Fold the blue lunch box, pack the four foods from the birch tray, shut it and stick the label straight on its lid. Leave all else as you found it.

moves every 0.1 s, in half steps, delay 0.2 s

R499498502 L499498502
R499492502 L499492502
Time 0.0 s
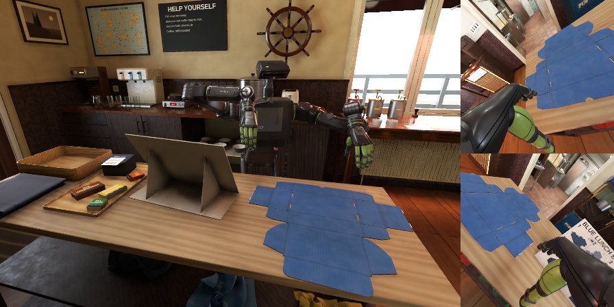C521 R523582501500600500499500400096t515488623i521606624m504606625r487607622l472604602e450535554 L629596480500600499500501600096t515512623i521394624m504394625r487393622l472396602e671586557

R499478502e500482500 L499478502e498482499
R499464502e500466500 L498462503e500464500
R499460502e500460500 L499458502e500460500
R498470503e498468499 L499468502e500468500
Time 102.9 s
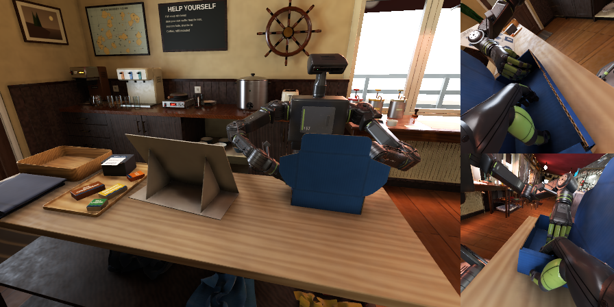C521 R566620472532587537592480468008t516535622i521555624m504561624r488559621l473570609e506579529 L602624455500600498597500474070t514493625i520412625m503406624r488410622l472408608e685597482

R495520504505508496500t500498500i500502500m500502499r500503500l500503500 L501444498t500502500i501500501m501505501e498462483
R496510507499508497500t499495501i500504500m500504500r500505500l500505500 L498404499m500504501
R500496509493506501500t499487501i500515500m500511501r500511500l499509500e483492518 L500390500i500499500m500502500
R502480508486504501500t499487502i500517501m500509502r500512501l500511500e480486523 L499388502
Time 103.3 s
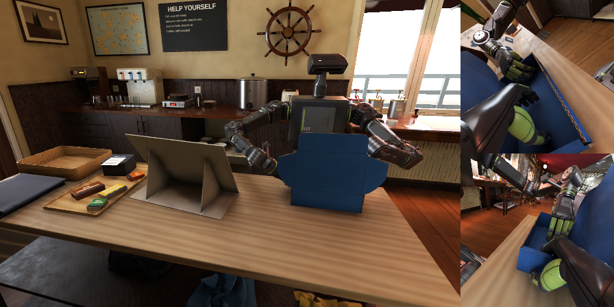C521 R565621471531590530592479467013t516533622i521558624m504563623r488562621l473573609e502579532 L603613454503600499597496474070t515495625i521411626m504410625r488410622l472408608e685591479

R503456506479502504500m500508501l500509500e479474520 L515418502501498510500
R504440505475500511500t499495501i500506501m500504501r500505501l500501500 L540468495505496524500
R505430499477498517500r500502500l500495500 L560506488509496533500
R503422490480498519500t500499500l500494500 L566512485509494537500
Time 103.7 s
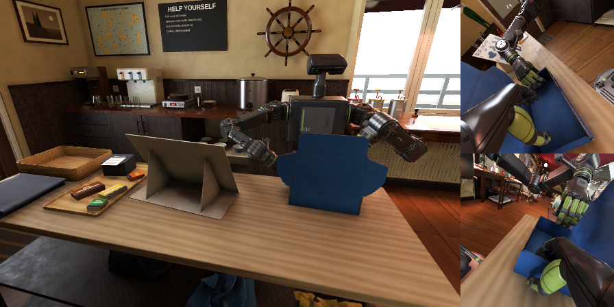C521 R564612472525596513593480470039t515520624i521575625m504574625r488574622l473582609e498573537 L607597453493600501597508476070t515496625i521410625m504411625r488410622l472408608e687586477

R495440488482500508500 L563514486507494536500
R486470492482504487500 L561516486507494536500
R478494494483508474500 L558516487507494536500
R475500495482510471500 L556514486508494534500
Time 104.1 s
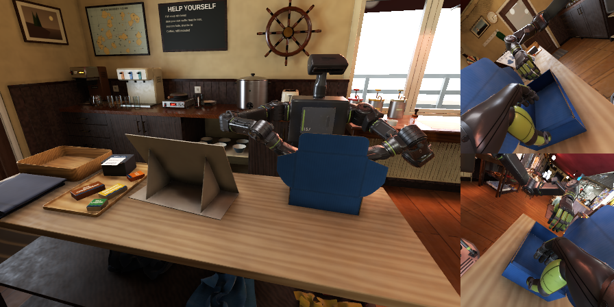C521 R564602469523597501593478471040t515520624i521575625m504574625r488575622l473577609e496569539 L619600450468595505593532480070t515496625i521410625m504411625r488410622l472408608e702595487

R477500496482510471500 L543510490506496526500
R479500497482510471500e486532540 L520506498
R483500497487506479500e491520527
R491500500494502490500
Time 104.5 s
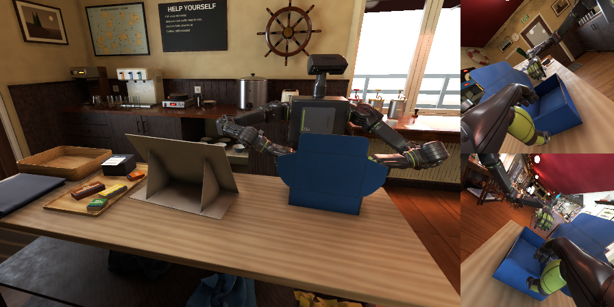C521 R559602467545588484583453469040t515520624i521575625m504574625r488575622l473577609e492576549 L627602448451587508585550485070t515496625i521410625m504411625r488410622l472408608e708601494

R500500500
hold
L502498501
hold
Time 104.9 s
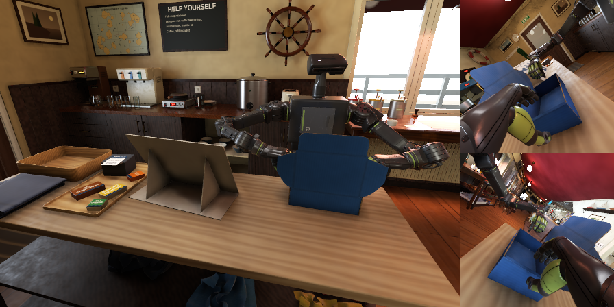C521 R558602466547587483581450470040t515520624i521575625m504574625r488575622l473577609e491577550 L627602448451587508586549485070t515496625i521410625m504411625r488410622l472408608e708601494

hold
R501498505
hold
hold
R501498503
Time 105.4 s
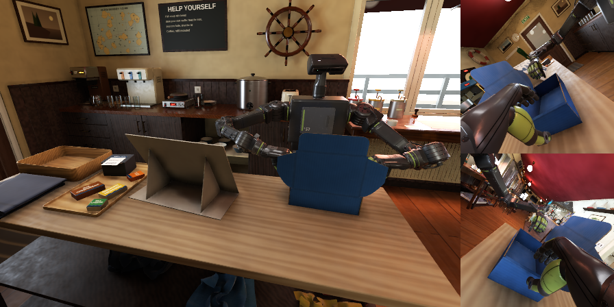C521 R559602467547587483581450470040t515520624i521575625m504574625r488575622l473577609e491577550 L627602447451587508586549485070t515496625i521410625m504411625r488410622l472408608e708601494

hold
Lt501500500
Lt517492501i501491498m500496501r500499500
Lt545467494i502475493m500483501r499489499l499497499
Lt556442477i504456480m500460495r497472495l496489495
Lt538425459i505458476m500450485r496455483l491478486
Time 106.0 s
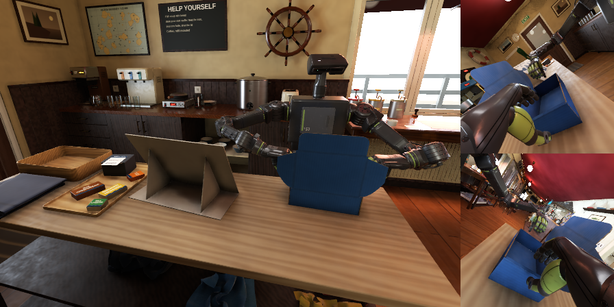C521 R559602467547587483581450470040t515520624i521575625m504574625r488575622l473577609e491577550 L627602447451587508586549485070t524492626i521406625m504409626r488410622l472408608e708601494

Lt500428455m501460482r496461481l489472478
Lt485453468i502489489r498478486l492479482
Li501495494m500490491r499490491l496490490
Lt491492495m500492492r499493493l498497496
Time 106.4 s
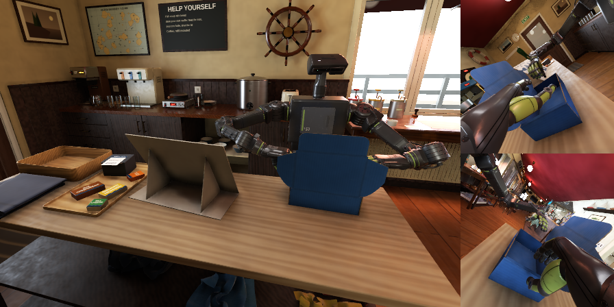C521 R559602467547587483581450470040t515520624i521575625m504574625r488575622l473577609e491577550 L627602448451587508586549485037t570410583i527360601m504356612r484364606l463385594e708601494

Lt495497499i500498498l499500500
Rt515505501i501511500m500505502r500501500 Ll499497497
Rt541526493i502532497m500521503r499513502l498504500 Ll499496495
Rt552548477i504554483m500555495r498532500l495515497
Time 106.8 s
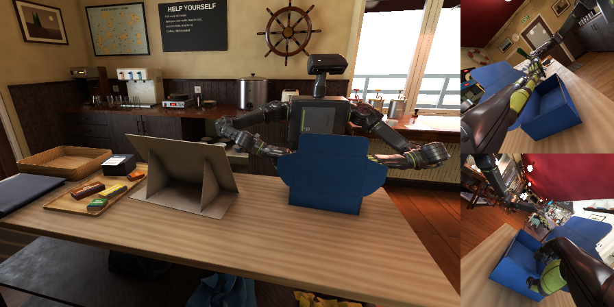C521 R559602467547587483581450470041t518520625i521576625m504575625r488575622l473577609e491577550 L627602447451587508586549485029t556396574i527357597m504347602r483355598l461380589e708601494

Rt538563460i504552477m500569479r496557485l491529491
Rt503564454i504537476m501554476r496552479l490537481 Ll500501500
Rt488542469r497532482l493530480
Rt489519485i501507493m501510491
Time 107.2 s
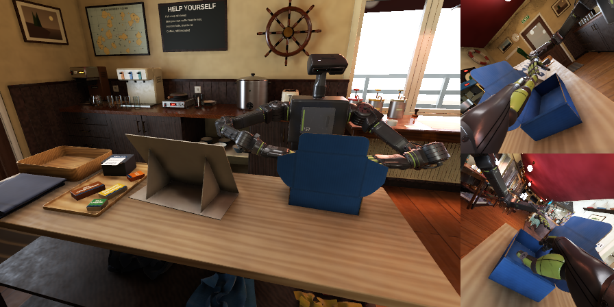C521 R559602467547587483581450470047t572572597i525631609m504636617r485619617l466598604e491577550 L627602447451587508586549485029t555396574i527357597m504347602r483355597l460379588e708601494

Rt491505499i500503496r499508492l498507492 Ll499496495
R502504501499502502500
R512534500503502511500i500501499m500501499
R523566499507504520500t498501500m500501498 L496504502501500498500
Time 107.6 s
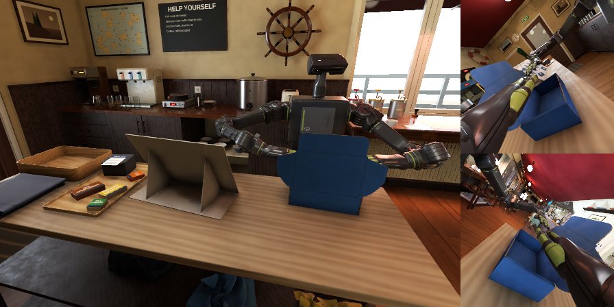C521 R559602467547587483581450470031t559602575i527643598m505654602r482642601l461622586e491577550 L627602447451587508586549485029t555396574i527357597m504347602r483355597l461381590e708601494

R529580498508504523500t499501499 L482532503499502490500
R529578498509504521500m500501498 L468562504497504482500
R531562495506502513500t501500499m500501498e516506472 L459576507496504479500
R529540494t500500499 L462570506496504479500
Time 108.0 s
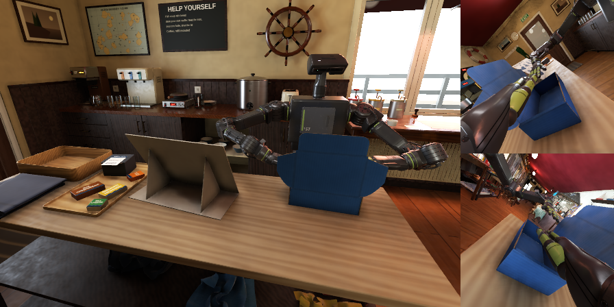C521 R563617466533593486587464465030t556604575i527644597m505652604r482645598l460622585e494579546 L624607448456589508588545483029t555396574i527357597m504347602r483355597l460379588e706602493

R518528497 L476542505496504486500
R506526501 L492512502
R500532504499500502500t499500500
R500540504t502499501
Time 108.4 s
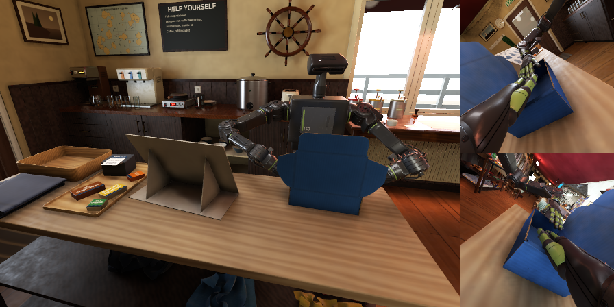C521 R568625465530595488587467464029t555604574i527644597m505651605r482645598l460622585e496581543 L618620448467594507592533480029t555396574i527357597m504347602r483355597l460379588e701604492

R500540504
hold
Rt499500501
hold
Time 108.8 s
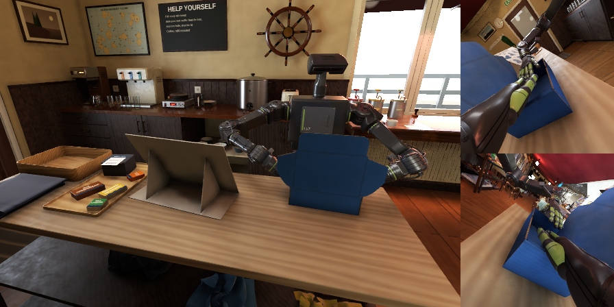C521 R568625465530595489587468463029t558603574i527644597m505651605r482645598l460622585e496581542 L618619449467594506592534480029t555396574i527357597m504347602r483355597l460379588e701604491

Rt497500501
hold
Rt497500502 L499500497
Rt500500502 L499502495
Rt501499501
Rt498500501 L497500498
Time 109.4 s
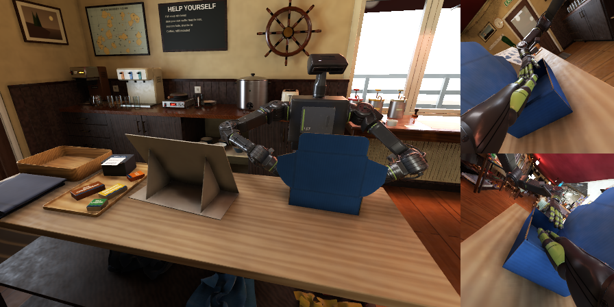C521 R568625465530595489587468463029t556604574i527644597m505651605r482645598l460622585e496581542 L618620448467594506592534480029t555396574i527357597m504347602r483355597l460379588e701604491

Rt496501501
Rt493503501
R497528501t496502501
R496504502
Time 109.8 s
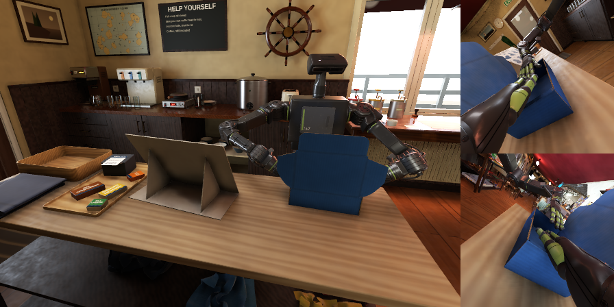C521 R568625465530595488587468464029t556604575i527644597m505651605r482645598l460622585e496581543 L618619449467594506592534480029t555396574i527357597m504347602r483355597l460379588e701604491

R487474502498500496500t496501500
R470444508494500490500t499500500e481486529
R457418515492500482500t502500500e476480537 L495504504
R459406516489500475500 L480520511499500497500
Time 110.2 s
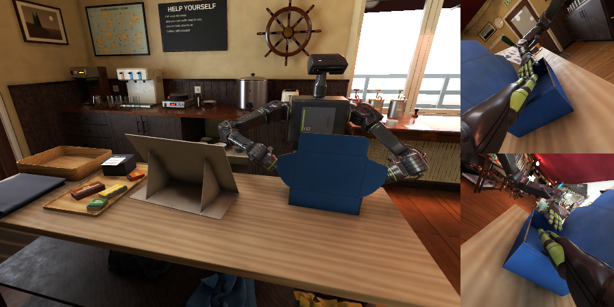C521 R565620465532594487587465464028t552605575i527644597m505651605r482645598l460622585e494579545 L618620447467594507592534480029t555396574i527357597m504347602r483355597l460379588e701604491

R470418513489500475500t502499499 L471532514
R485458505 L482534508
R497488501t500501500 L496530502
R503498499t499501500 L503536502
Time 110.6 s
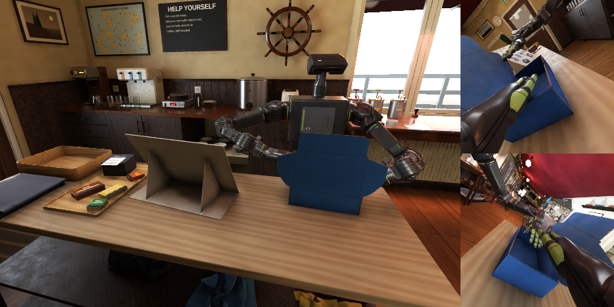C521 R558604468546587481580450467030t557603574i527644597m505651605r482645598l460622585e491578553 L613625449468594507592533480029t556396574i527357597m504347602r483355597l460379588e698606492

L503544502
Rt502499500 L503542502499500497500
Rt499500500
hold
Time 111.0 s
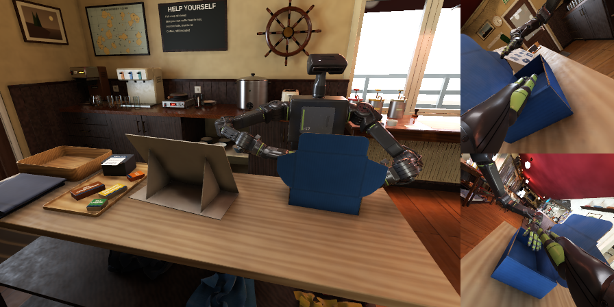C521 R558604468546587481580450467029t556604574i527644597m505651605r482645598l460622585e491578552 L613625449469595506593532480029t555396574i527357597m504347602r483355597l460379588e698606492

L503540502
Lt500501501
hold
R501500494
R502502492 Lt501501501
Lt500501501
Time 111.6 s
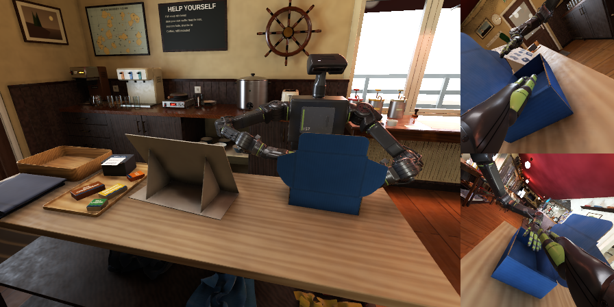C521 R558604467546587481580450467029t555604574i527644597m505651605r482645598l460622585e491578552 L613626449469595507593531481029t554396574i527357597m504347602r483355597l460379588e698606491

hold
Lt500500501
hold
R492484507501504503500 L505528503
R472454525501510507500 L504502500t501501501e511498504
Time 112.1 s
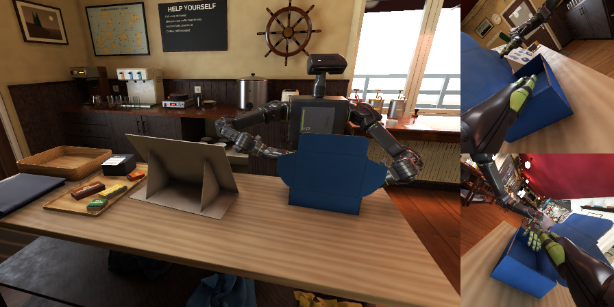C521 R558604467545587481580451467029t555604574i527644597m505651605r482645598l460622585e491578552 L613626450469595507593531480029t555396574i527357597m504347602r483355597l460379588e698606491

R455430539500516512500 L514472496499500506500t502502501
R451420546501518514500 L534438489500500516500
R451418550502518517500 L553420496502498517500t501500500
R452420551502518517500 L565424514500494504500t499499499
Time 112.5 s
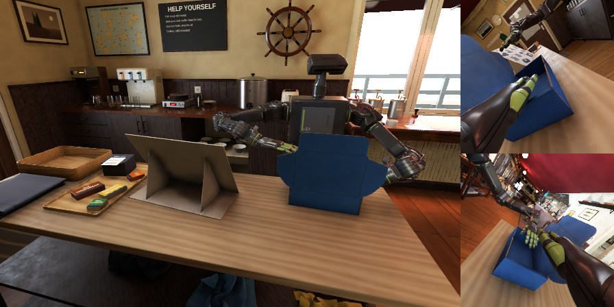C521 R548590475535591477580458457029t555604574i527644597m505651605r482645598l460622585e486570563 L618617448464593507591537481031t557397575i527357597m504347602r482355597l460379588e701604491

R450434552502520517500 L570432526499492493500
R443460555501524519500 L572436532499490490500
R438480557502526522500 L570436531499490490500
R436486560503526523500 L570436531500490488500
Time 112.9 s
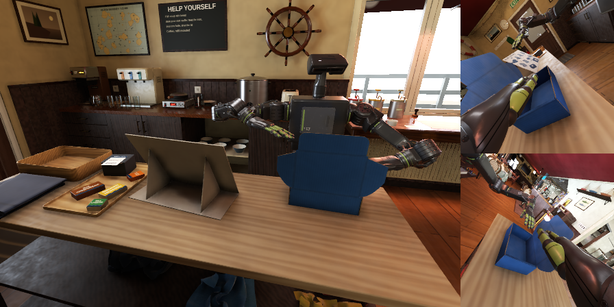C521 R536579487517595473576470443029t555604574i527644597m505651605r482645598l460622585e484563577 L633603453467594504593533487030t555396575i527357597m504347602r483355597l460379588e713597495

R436486560502526522500 L570436531500490488500
R436488560501528523500 L570436531501490489500
R436488560502528524500 L572436532501490489500
R437486558503526523500 L573438530499490490500e547446534
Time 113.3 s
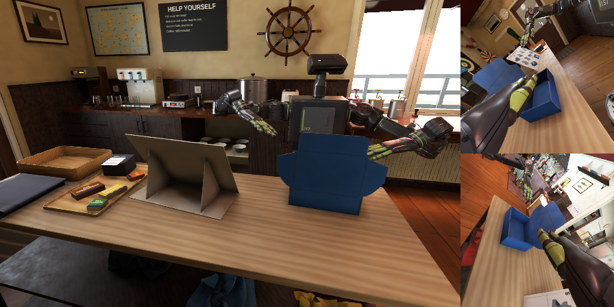C521 R520576500495596473567483428029t555604574i527644597m505651605r482645598l460622585e485561594 L649589459475597502597525494030t555396574i527357597m504347602r483355597l460379588e725588501

R437486558503526523500 L558448524498492492500
R437488558502528524500 L529474514
R435488557502528524500e517508551 L505494503501500498500
R434490555503526523500e515512546 Ll500501500
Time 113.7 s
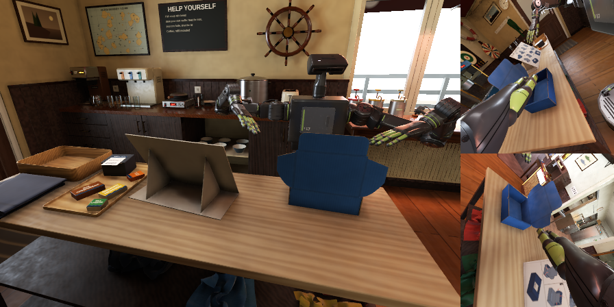C521 R505573513473594477552494415029t555604574i527644597m505651605r482645598l460622585e489561608 L659581463479598499598521498030t555396574i527357597m504347602r483355597l460379588e733579507

R446492545502522517500
R473494524501512510500
Ll499496495
hold
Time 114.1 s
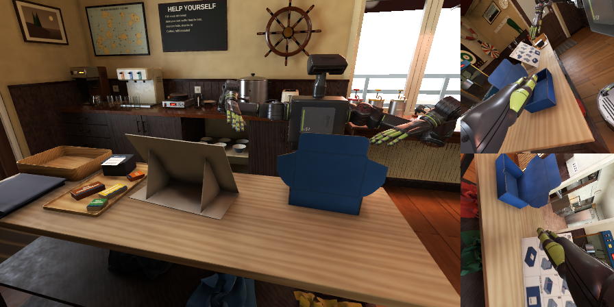C521 R496572521461591482541500409029t555604574i527644597m505651605r482645598l460622585e492562615 L658581463480598500598520498030t555396574i527357597m504347602r482355597l461382591e732580506

hold
Lt502501501i500501502l500497497
Lt517516509i498507508m500505505r500502502
Lt522543527i496521519m500515513r502510510l501500501
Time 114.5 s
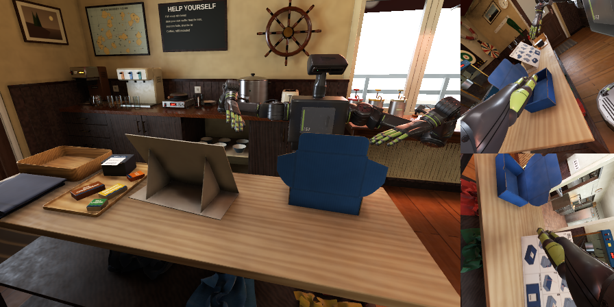C521 R496572521461591483541500409029t555604574i527644597m505651605r482645598l460622585e492562615 L658581463480598500598520498030t556396575i527357597m504347602r482355597l460379588e732580506

Lt505573543i495530523m500527518r503516514l505506507
Lt464590542i496529519m500534517r504532520l509514513
Lt440579525i498519510m500532511l510515513
Lt454548508i499510504r502515507
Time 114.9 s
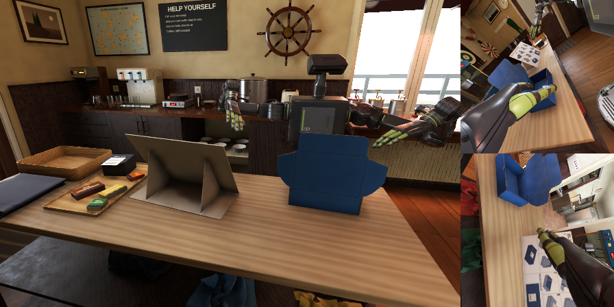C521 R496572521461591483541500409029t555604574i527644597m505651605r482645598l460622585e492562615 L658581463480598500598520498079t556477623i522388622m504379622r486379616l467387596e732580506

Lt474522498r501509503l503506504
Lt491508497
Lt494504499
Rt506496502i500497503m500502497 Ll501500500
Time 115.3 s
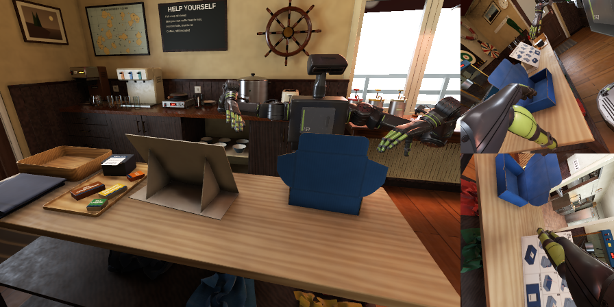C521 R496572521461591483541500409029t555604574i527644597m505651605r482645598l460622585e492562615 L658581463480598500598520498096t518511624i521394624m504393625r487392621l471396602e732580506

Rt521476515i498488512m499496504r501497503l501500501
Rt520446533i496475521m499481513r502487512l503497504
Rt494419545i495468522m499466517r504473520l507490511
Rt448408537m500465514r504471519l510484515
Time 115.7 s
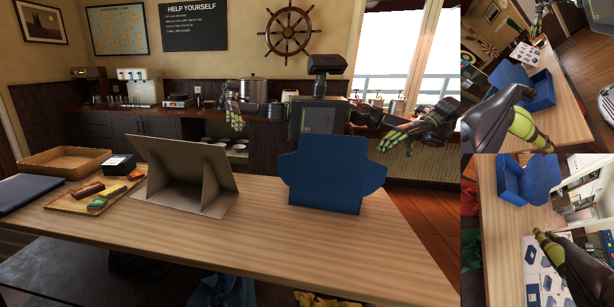C521 R496572521461591483541500409047t576571596i524627613m504639616r483637605l462621588e492562615 L658581463480598500598520498096t515512623i521394624m504393625r487393621l472396602e732580506

Rt442432519i498484508r503481511l508488511
Rt461461503i499494503m500488502r502486505l505494505
Rt487484497m500494500l502495503
Rt493494498
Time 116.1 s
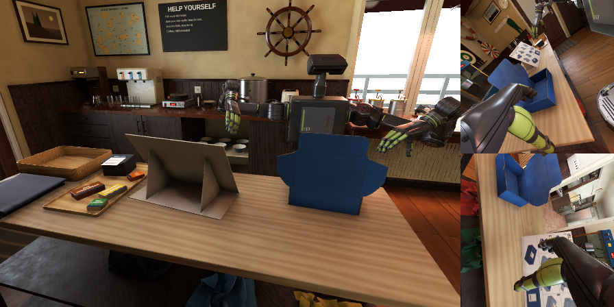C521 R496572521461591483541500409096t522493625i521607624m504610626r487612620l470608600e492562615 L658581463480598500598520498096t515512623i521394624m504393625r487393621l472396602e732580506

Rt494498499r500498501 B500499500
B500496501
B499490503
B498483504
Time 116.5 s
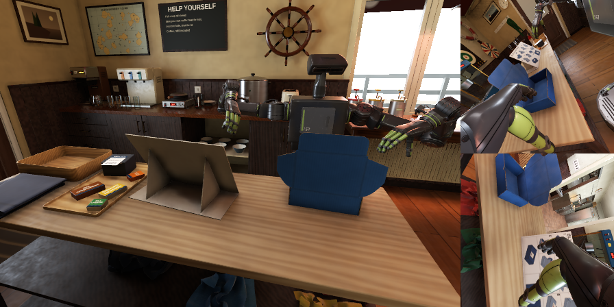C521 R496572521461590483541500409096t516488623i521606624m504606625r488607622l472604602e491562615 L658581463479598500598521498096t515512623i521394624m504393625r487393621l472396602e732580506

B498476505
B497470507
B497465508
B496460509
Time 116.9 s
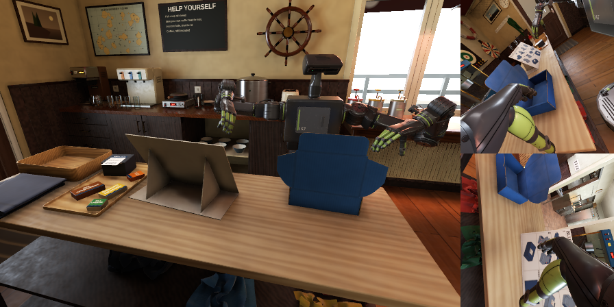C521 R488572522461590482543501410096t515488623i521606624m504606625r488607622l472604602e482562617 L651581467479598499598521500096t515512623i521394624m504393625r487393621l472396602e724580511

B496455511
B496450512
B496445513
B495441513
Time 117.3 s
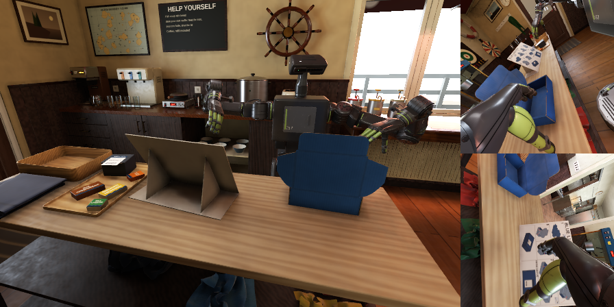C521 R472572525462590481546501411096t515488623i521606624m504606625r488607622l472604602e462562619 L636581475479598499598521503096t515512623i521394624m504393625r487393621l472396602e707580522

B495438514
B495436515
B494434516
B494432516
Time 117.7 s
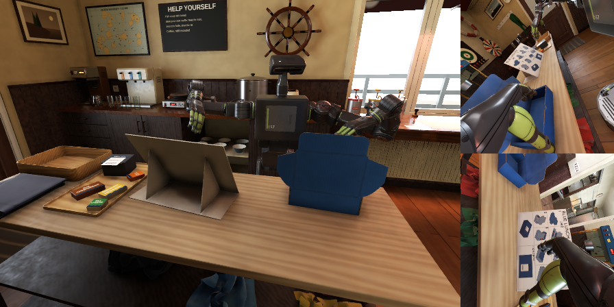C521 R445572528463591479550500413096t515488623i521606624m504606625r488607622l472604602e435562621 L612581486480598498598520507096t515512623i521394624m504393625r487393621l472396602e684580534

B494431516
B495430516
B494430516
B494431516
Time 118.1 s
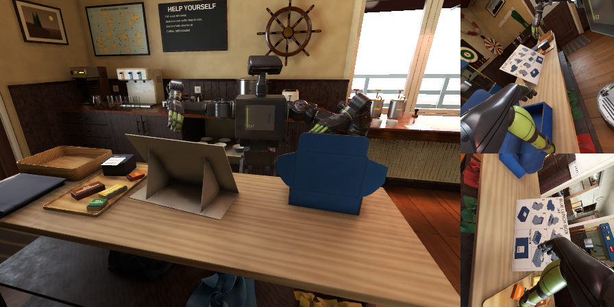C521 R419572529464590477554500416096t515488623i521606624m504606625r488607622l472604602e405562622 L588581496480598497597520512096t515512623i521394624m504393625r487393621l472396602e658580548

B495433516
B495435516
B495438515
B495441514
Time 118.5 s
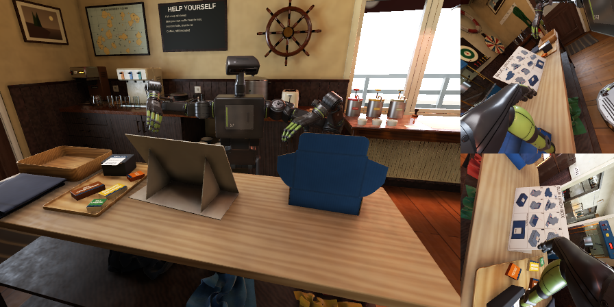C521 R396572530465591476558500418096t515488623i521606624m504606625r488607622l472604602e375562621 L567581503480598496597520516096t515512623i521394624m504393625r487393621l472396602e631580559

B495444513
B495448512
B496453511
B497459509
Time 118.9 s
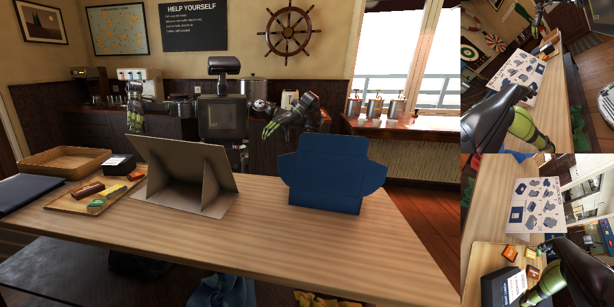C521 R375572529466591474561500421096t515488623i521606624m504606625r488607622l472604602e350562620 L546581510480598495596520520096t515512623i521394624m504393625r487393621l472396602e609580568

B497464508
B497469507
B498475506
B498481505
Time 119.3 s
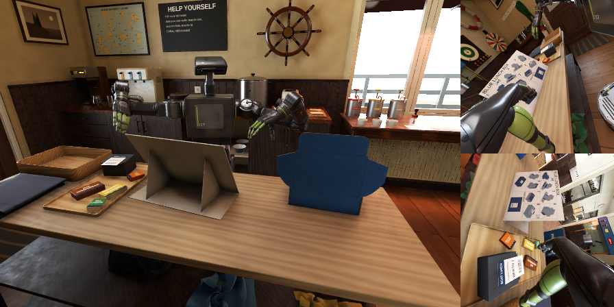C521 R360572528467591473563500423096t515488623i521606624m504606625r488607622l472604602e334562618 L531581513480598494595520523096t515512623i521394624m504393625r487393621l472396602e594580574

B499488503
L504500500 B499494501
hold
hold
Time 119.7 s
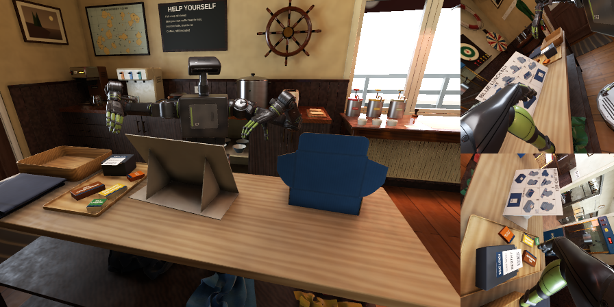C521 R356572528467591473564500423096t515488623i521606624m504606625r488607622l472604602e328562617 L527581514481598494595520524096t515512623i521394624m504393625r487393621l472396602e588580575

hold
hold
hold
hold
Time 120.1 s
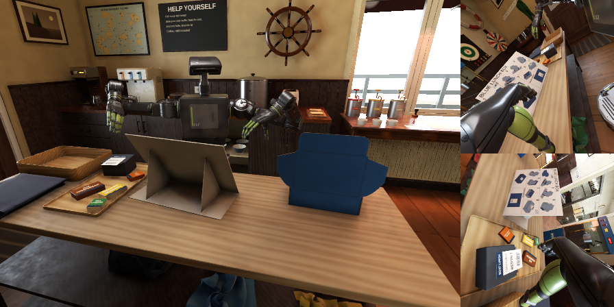C521 R356572528467591473564500423096t515488623i521606624m504606625r488607622l472604602e328562618 L528581515480598494595520524096t515512623i521394624m504393625r487393621l472396602e588580575

hold
hold
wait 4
R493518464502496497500t500510501i500495501m500494500r500494500l501496503
R488540429505492496500i500488501m500488500r500488500l501492505
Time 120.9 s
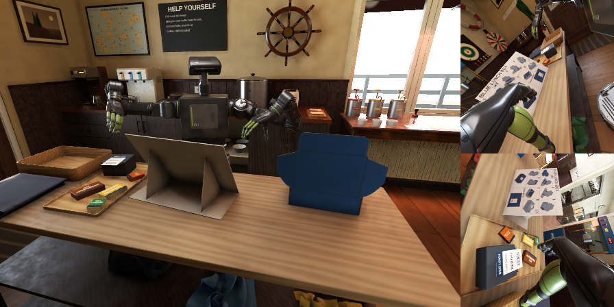C521 R356572527467591473564500423096t515488623i521606624m504606625r488607622l472604602e328562618 L528581515480598494595520524096t515512623i521394624m504393625r487393621l472396602e588580575

R485550413506490497500t500509501i500487501m500488500
R483548412505490496500t500507500i500495500m500495500r500496500l500493504
R482548414504490493500t500503500i500499500r500495500l500496502
R483546417506490494500t500508501i500498500m500499500
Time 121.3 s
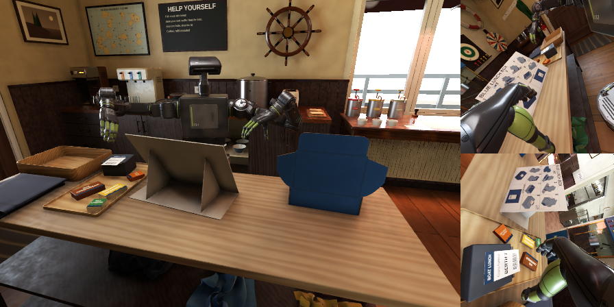C521 R353583508473593475569501428080t515500624i521594625m504595625r488596622l472595607e326561605 L528581514480598494595520524096t515512623i521394624m504393625r487393621l472396602e588580575

R485546418505490496500t500501500m500496500
R486546416503490495500t500508500i500497500m500498500r500499500
R484548415503490495500t500498500i500499500m500498500
R484548415505492496500
